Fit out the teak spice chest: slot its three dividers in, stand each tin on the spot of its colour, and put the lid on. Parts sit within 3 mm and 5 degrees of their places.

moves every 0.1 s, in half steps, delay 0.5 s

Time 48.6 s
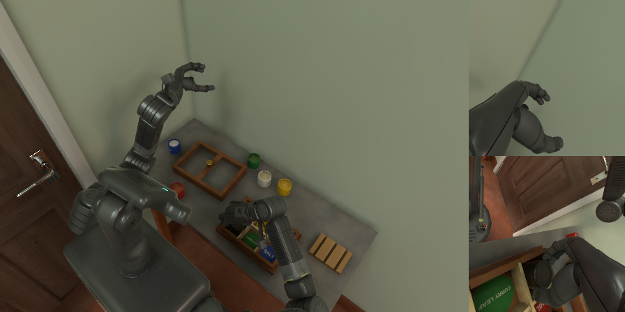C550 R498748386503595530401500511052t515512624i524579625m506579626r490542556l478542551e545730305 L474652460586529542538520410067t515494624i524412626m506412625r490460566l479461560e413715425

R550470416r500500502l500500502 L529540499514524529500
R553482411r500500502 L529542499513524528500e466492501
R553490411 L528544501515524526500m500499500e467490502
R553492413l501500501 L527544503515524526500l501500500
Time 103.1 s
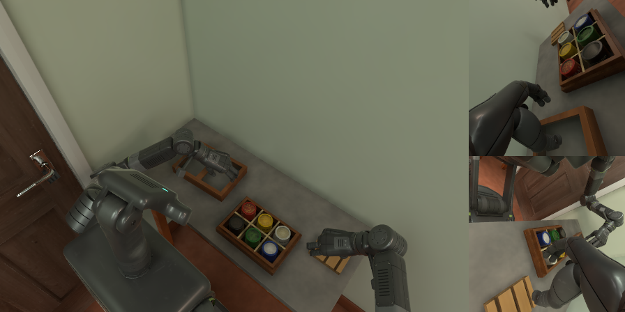C550 R566730351503595531401500512062t515508624i524585626m506585625r490540566l479539560e569685263 L485739431516597518405510528061t515492624i523415626m506415626r490459566l479461560e386725416

L477508537496484505500
L487506520498492504500
L495500506
hold
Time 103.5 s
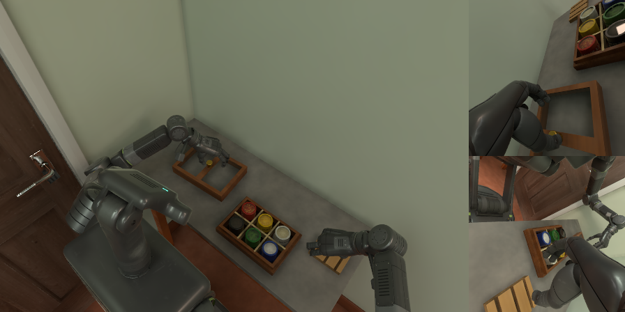C550 R565730351503595531401500512062t515508624i524585626m506585625r490540566l479539560e569685263 L476739446506599511400505505061t515492624i523415626m506415626r490459566l479461560e383720418

hold
hold
hold
L500498497
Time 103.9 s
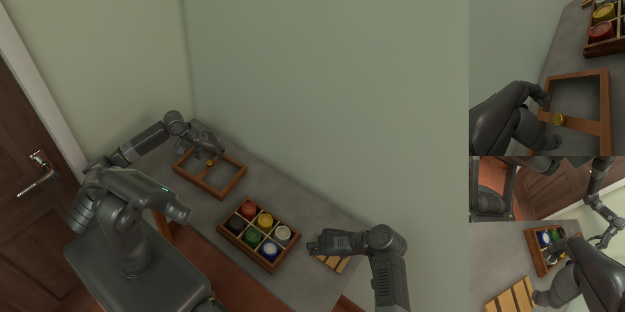C550 R565730351503595531401500512062t515508624i524585626m506585625r490540566l479539560e569685263 L472740453502600508400502496061t515492624i523415626m506415626r490459566l479461560e381719419

hold
L499498496
hold
L499498498
hold
L499502498t500497500i500502500m500503500
L499520498502498499500t500492500i500508500m500509500
